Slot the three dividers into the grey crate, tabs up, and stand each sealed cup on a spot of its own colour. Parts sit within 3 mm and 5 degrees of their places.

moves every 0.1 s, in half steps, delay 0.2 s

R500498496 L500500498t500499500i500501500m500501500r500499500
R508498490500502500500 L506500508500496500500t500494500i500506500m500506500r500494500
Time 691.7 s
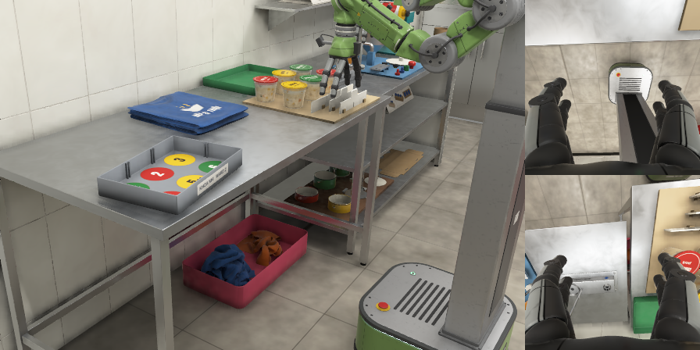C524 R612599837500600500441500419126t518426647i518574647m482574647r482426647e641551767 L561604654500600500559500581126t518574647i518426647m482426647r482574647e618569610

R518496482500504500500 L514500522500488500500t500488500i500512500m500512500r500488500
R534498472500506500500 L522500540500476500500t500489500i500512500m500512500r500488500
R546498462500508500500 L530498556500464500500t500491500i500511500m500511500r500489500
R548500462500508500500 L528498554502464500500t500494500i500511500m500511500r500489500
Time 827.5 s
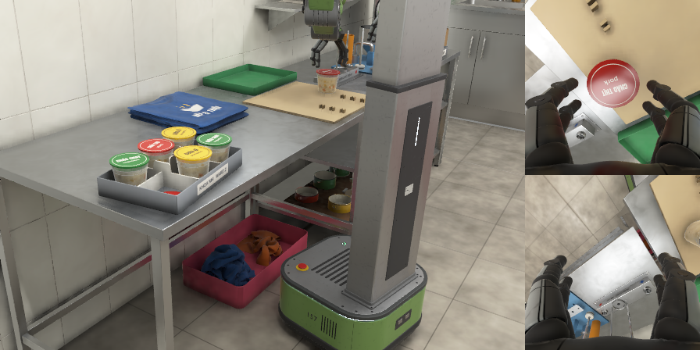C524 R631599834500600500407500464126t518426647i518574647m482574647r482426647e618564763 L569619804500600500407500464098t518557647i518443647m482443647r482557647e555572729

L498522496
L498542494502500498500
L498550494
L498544496
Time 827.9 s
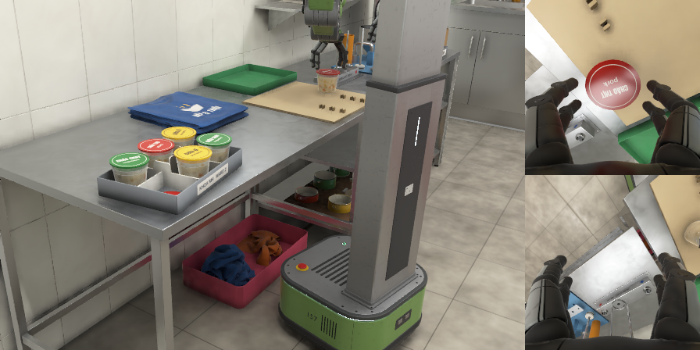C524 R631599834500600500407500464126t518426647i518574647m482574647r482426647e618564763 L569623804500600500407500464098t518557647i518443647m482443647r482557647e555573729

L500524498
hold
L500498496
hold
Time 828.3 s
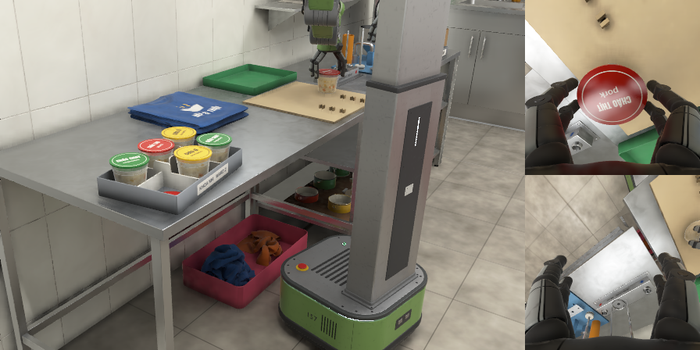C524 R631599834500600500407500464126t518426647i518574647m482574647r482426647e618564763 L569630804501600500407501464098t518557647i518443647m482443647r482557647e554576728

hold
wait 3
L498498496
hold
hold
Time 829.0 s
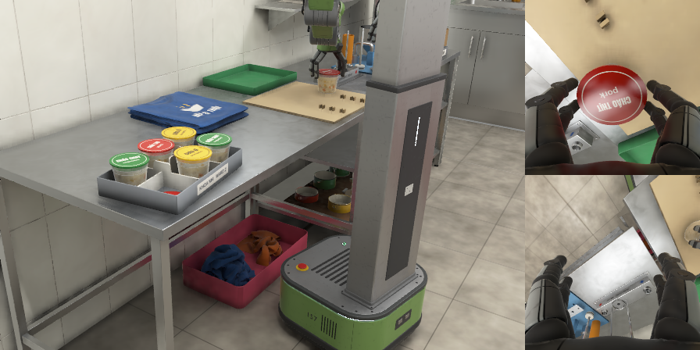C524 R631599834500600500407500464126t518426647i518574647m482574647r482426647e618564763 L568630804501600501407501464098t518557647i518443647m482443647r482557647e554576727

hold
Lt500494500i500505500m500506500r500494500
Lt500489500i500511500m500511500r500489500
Lt500489500i500512500m500512500r500488500
Lt500493500i500510500m500505500r500495500
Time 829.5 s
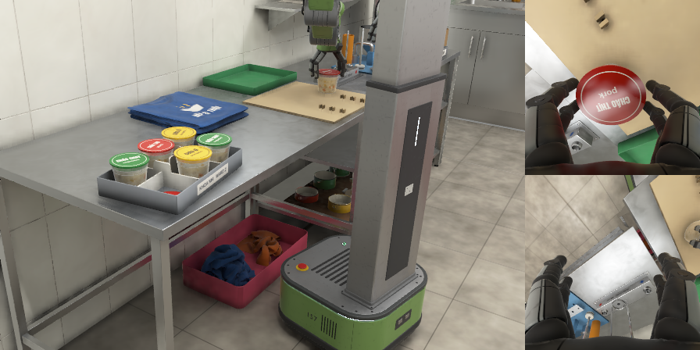C524 R631599834500600500407500464126t518426647i518574647m482574647r482426647e618564763 L568630804501600501407501464092t518554647i518445647m482446647r482554647e554576727

Lt500499500i500499500m500499500r500495500
Lt500503500i500506500m500507500r500494500
Lt500495500i500517499m500519499r500483499
Lt500486499i500529496m500529496r500474496
L500486498500500502500t500483499m500528496r500472495
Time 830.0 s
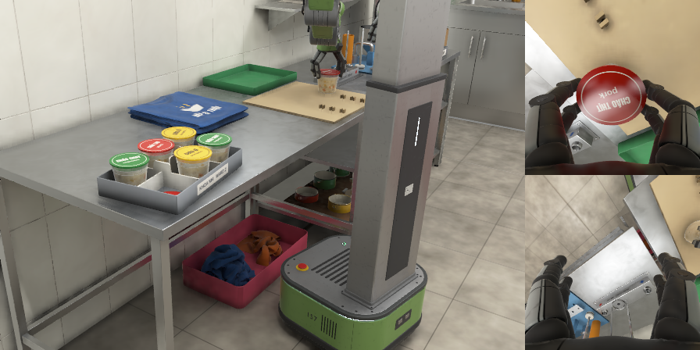C524 R631599834500600500407500464126t518426647i518574647m482574647r482426647e618564763 L568630804501600501407501464080t518548647i518452647m482451647r482544647e554576727

L500464498m500526496
L500432496
L496404494
L472396484
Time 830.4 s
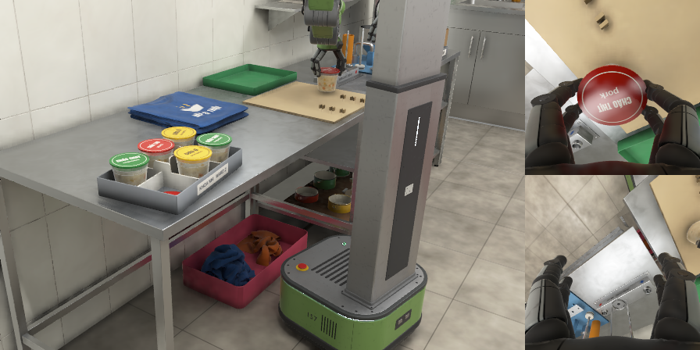C524 R631599835500600500407500464126t518426647i518574647m482574647r482426647e618564763 L568627804500600501407500464076t518547647i518456646m482456646r482543646e555575728

L434412468
L402442451
L386472439
L380492433
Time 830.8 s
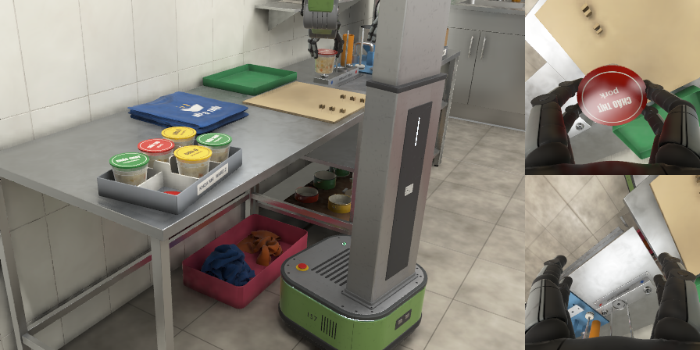C524 R632599835500600500407500464126t518426647i518574647m482574647r482426647e618564763 L562608800500600501407500464076t518547647i518456646m482455646r482543646e552570726

L381498429496500502500
L383498427
L387498425
L387498421
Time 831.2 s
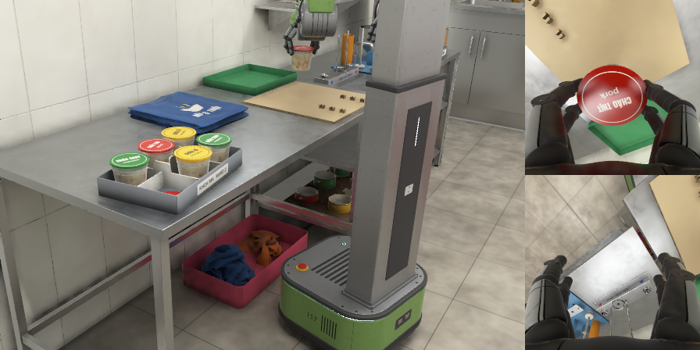C524 R631599834500600500407500464126t518426647i518574647m482574647r482426647e618564764 L537605787500600501407501464076t518547647i518456646m482456646r482543646e541570714

L389498417
L391498413
L393500409
L397500407
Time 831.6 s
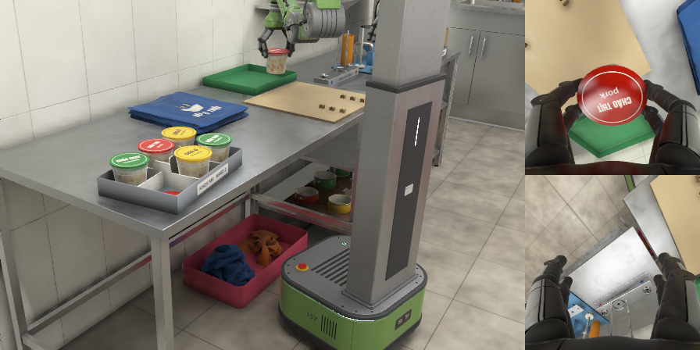C524 R631599834500600500407500464126t518426647i518574647m482574647r482426647e618564764 L513605771500600501407500464076t518547647i518456646m482456646r482543646e535570701

L401498403
L405498399
L409498395
L413498391
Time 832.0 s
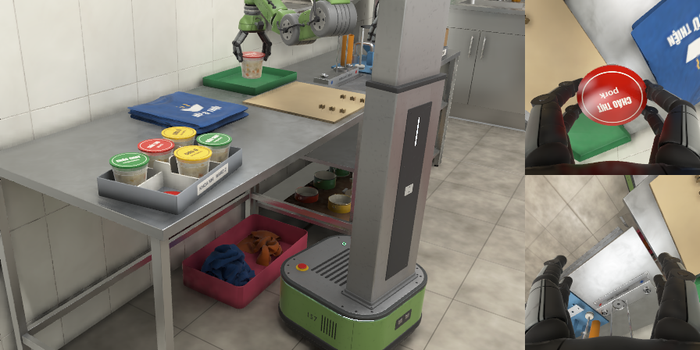C524 R631599834500600500407500464126t518426647i518574647m482574647r482426647e618564764 L491605751500600501407500464076t518547647i518456646m482456646r482543646e531569691

L417498389
L421498385
L427498381
L445498406
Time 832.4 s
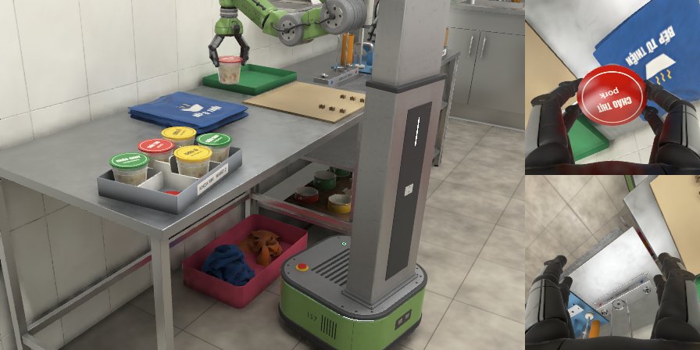C524 R631599834500600500407500464126t518426647i518574647m482574647r482426647e618564764 L472605729500600501407500464076t518547647i518456646m482456646r482543646e529568683

L474498452
hold
hold
hold
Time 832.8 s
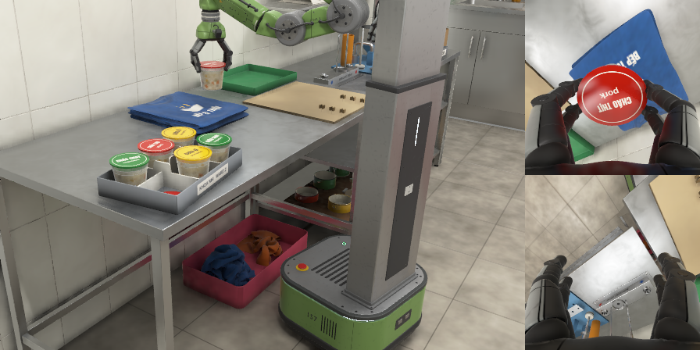C524 R631599834500600500407500464126t518426647i518574647m482574647r482426647e618564764 L461605711500600501407500464076t518547647i518456646m482456646r482543646e527567679

L500498498
L496498488
L476498446e490504492
L455498402e480502484
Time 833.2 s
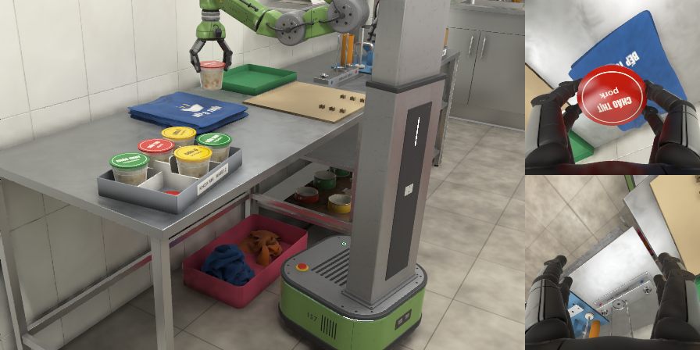C524 R631599834500600500407500464126t518426647i518574647m482574647r482426647e618564764 L461605711499600500407499464076t518547647i518456646m482456646r482543646e527567679

L447498378
L451498370
L457496368
L463496368
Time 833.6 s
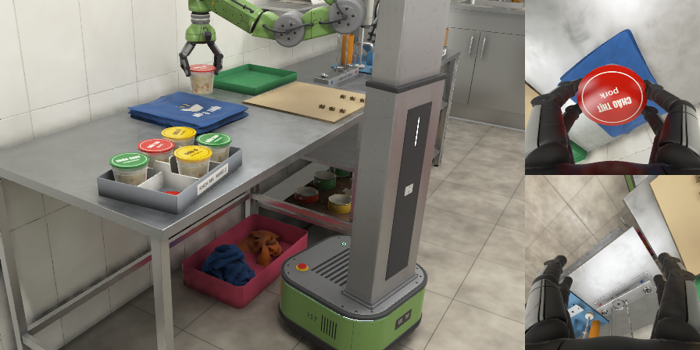C524 R631599834500600500407500464126t518426647i518574647m482574647r482426647e618564764 L453605694500600500407500464076t518547647i518456646m482456646r482543646e524567676

L469498368
L473498366
L479496366
L483496364
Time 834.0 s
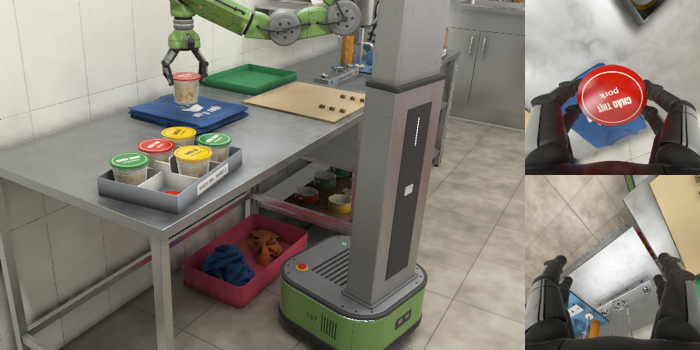C524 R631599834500600500407500464126t518426647i518574647m482574647r482426647e618564764 L444605665500600501407500464076t518547647i518456646m482456646r482543646e518565670

L491498362
L495498362e470482448
L499496364e472480444
L503496364e472480440
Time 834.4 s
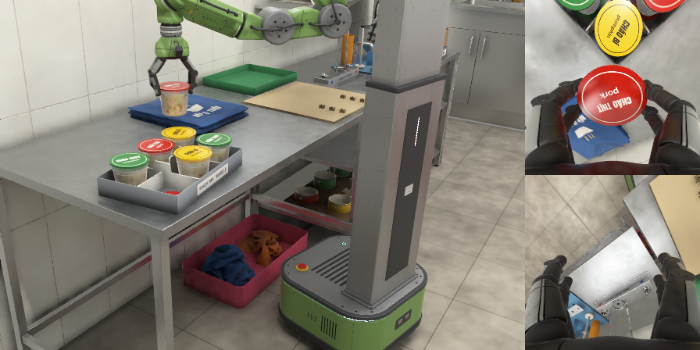C524 R631599834500600500407500464126t518426647i518574647m482574647r482426647e618564764 L440605636500600501407500464076t518547647i518456646m482456646r482543646e511562660

L509496364e474480436
L513496362e476478432
L515496364
L519496364
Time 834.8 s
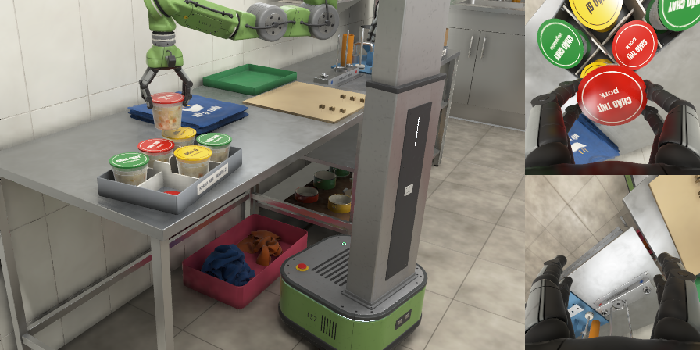C524 R631599834500600500407500464126t518426647i518574647m482574647r482426647e618564764 L440605607500600501407500464076t518547647i518456646m482456646r482543646e505558647

L523494364
L527494368
L527498380
L525506396
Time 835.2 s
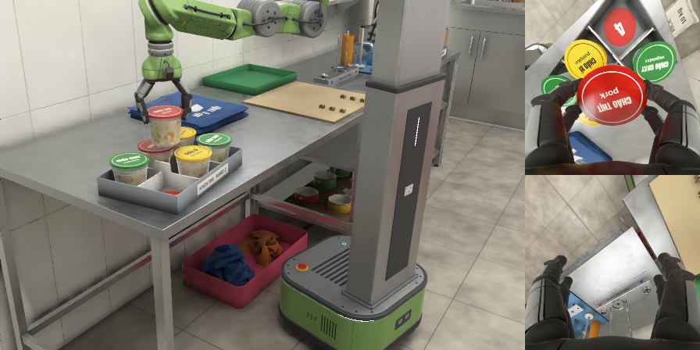C524 R631599834500600500407500464126t518426647i518574647m482574647r482426647e618564764 L444605578500600501407501464076t518547647i518456646m482456646r482543646e500552630

L519518430
L510524464
L504516488
hold
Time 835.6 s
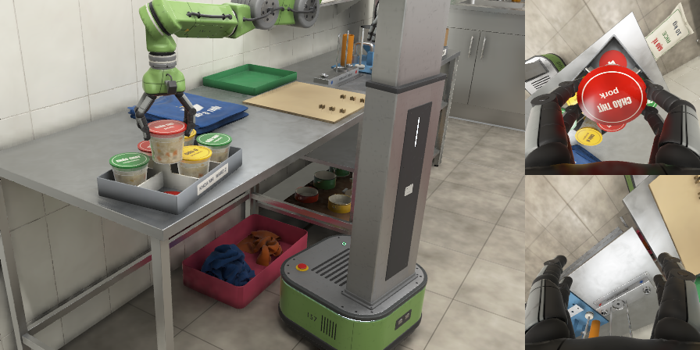C524 R631599834500600500407500464126t518426647i518574647m482574647r482426647e618564764 L449608556500600501407500464076t518547647i518456646m482456646r482543646e498545615

hold
hold
hold
hold
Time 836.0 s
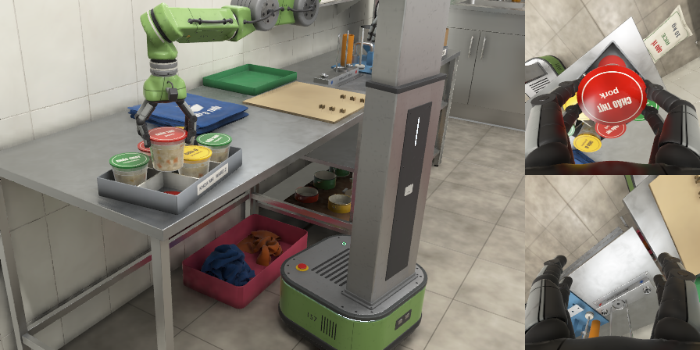C524 R631599834500600500407500464126t518426647i518574647m482574647r482426647e618564764 L449610554500600500407500464076t518547647i518456646m482456646r482543646e498546614

L502498502
L504496504
hold
hold
hold
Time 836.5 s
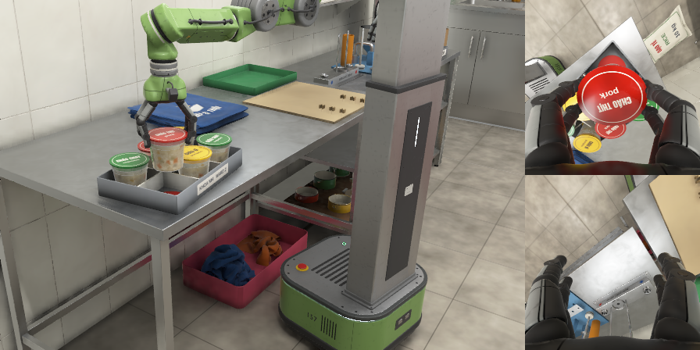C524 R631599834500600500407500464126t518426647i518574647m482574647r482426647e618564764 L449610554499600500407499464076t518547647i518456646m482456646r482543646e498546615

hold
L502514500
L502534500
L502556502
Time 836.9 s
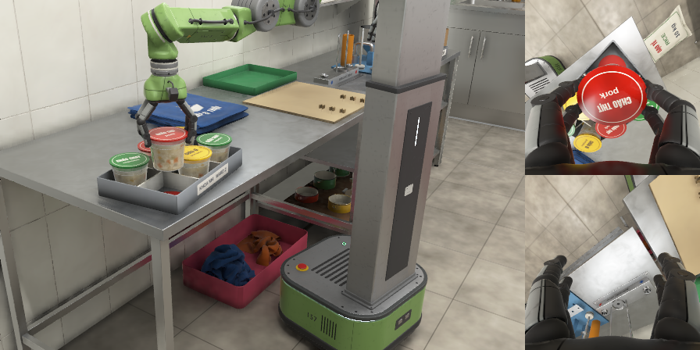C524 R631599834500600500407500464126t518426647i518574647m482574647r482426647e618564764 L449610554499600500407499464076t518547647i518456646m482456646r482543646e498546615

L500566502
L502566502
L502556500
L502538500
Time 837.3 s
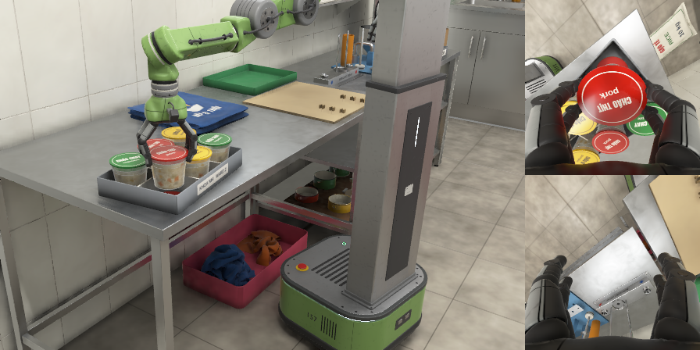C524 R631599834500600500407500464126t518426647i518574647m482574647r482426647e618564764 L449624554500600500407500464076t518547647i518456646m482456646r482543646e498550614

L502522502
L502508502
hold
hold
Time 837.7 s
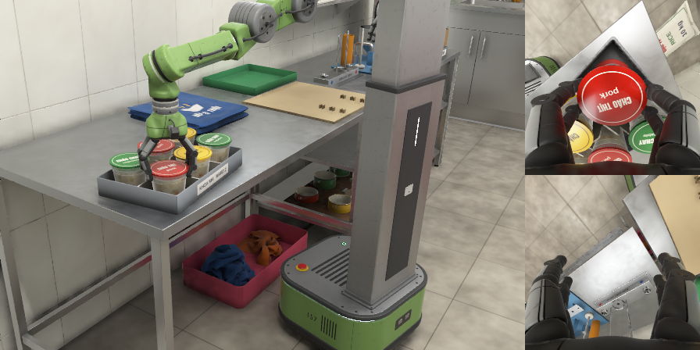C524 R631599834500600500407500464126t518426647i518574647m482574647r482426647e618564764 L449632554500600500407500464076t518547647i518456646m482456646r482543646e497553613

hold
L502500500t500488499i501519498m501519498r501480497
L502498500t500496500i500507500m500507500r500493500
Lt500501500i500499500m500499500r500501500
Lt500501500i500499500m500499500r500501500
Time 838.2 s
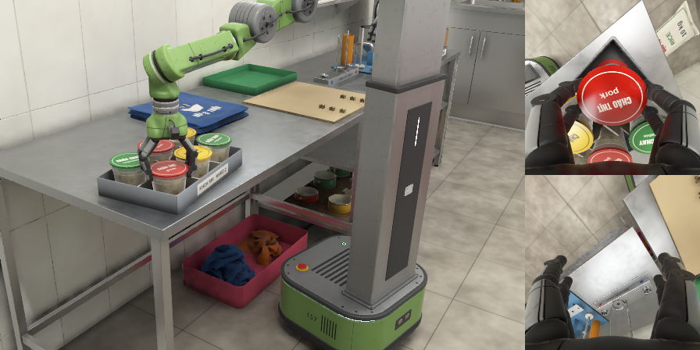C524 R631599834500600500407500464126t518426647i518574647m482574647r482426647e618564764 L449632554499600500407499464076t518547647i518456646m482455646r482543646e497553613

Lt500501500i500498500m500498500r500501500
Lt500502500i500498500m500498500r500501500
Lt500505500i500493500m500494500r500507500
L502494500t500510500i500490500m500490500r500513500
L502478502t500506500r500511500
L502458502t500502500m500495500r500505500
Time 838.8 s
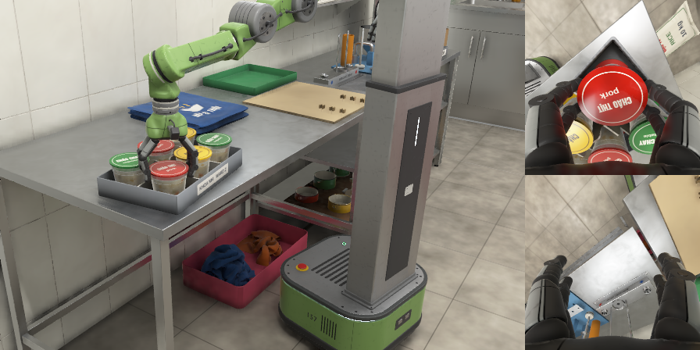C524 R631599834500600500407500464126t518426647i518574647m482574647r482426647e618564764 L449632554499600500407499464088t519553647i518450647m482450646r482549646e497553613

L502432502
L504412506502498498500
L514400524502486498500
L522402542502472498500
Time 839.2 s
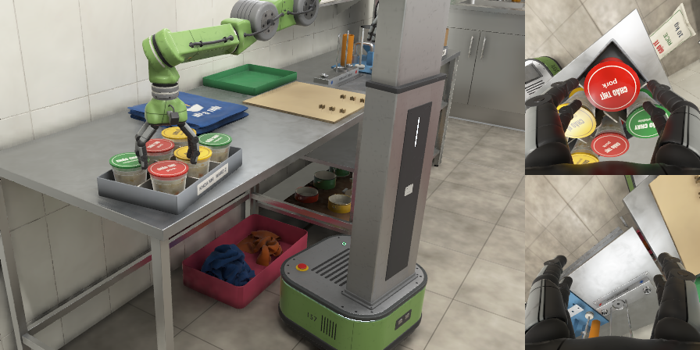C524 R631599834500600500407500464126t518426647i518574647m482574647r482426647e618564764 L449621554499600499407499464098t519557647i518443647m482443647r482557647e498552615

L532430564502460498500
L537458574502454498500
L535482572502454498500
L530494562502460498500
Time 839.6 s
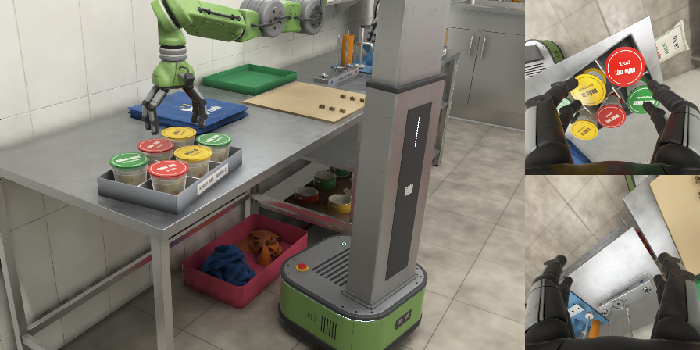C524 R631599834500600500407501464126t518426647i518574647m482574647r482426647e618564764 L454604565499600499417499444098t519557647i518443647m482443647r482557647e503551622

L524500546504470498500
L516502530504480498500
L508502514502490498500
L504500506
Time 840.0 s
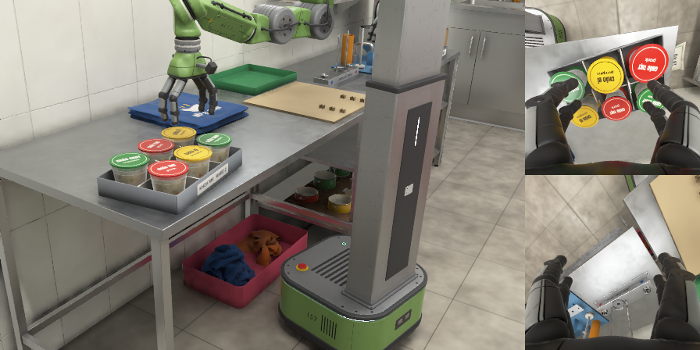C524 R631599834500600500407500464126t518426647i518574647m482574647r482426647e618564764 L460602576499600499435499424098t519557647i518443647m482443647r482557647e510557632

hold
hold
L502500500
hold
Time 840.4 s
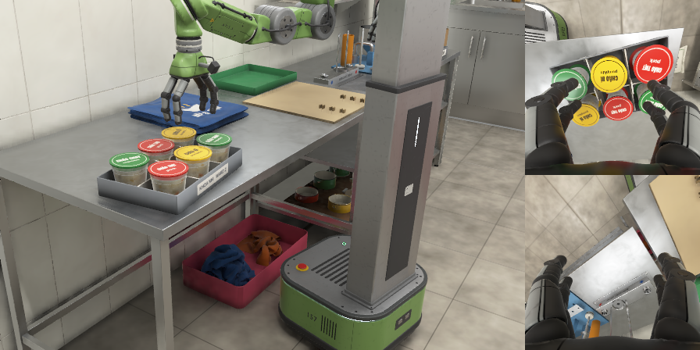C524 R631599834500600500407500464126t518426647i518574647m482574647r482426647e618564764 L460602578500600500437500422098t519557647i518443647m482443647r482557647e510558634

hold
hold
hold
hold
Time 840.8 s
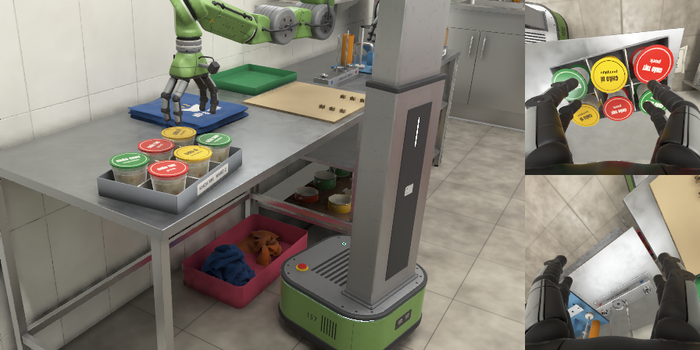C524 R631599834500600500407500464126t518426647i518574647m482574647r482426647e618564764 L461602578500600500437500422098t519557647i518443647m482443647r482557647e510558634

hold
hold
hold
hold
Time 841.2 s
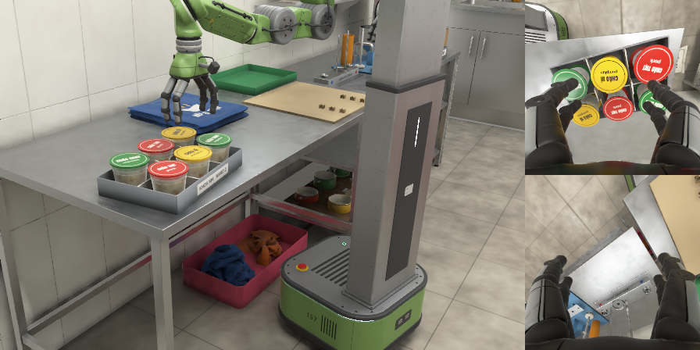C524 R631599834500600500407500464126t518426647i518574647m482574647r482426647e618564764 L461602578500600500437500422098t519557647i518443647m482443647r482557647e510558634

done
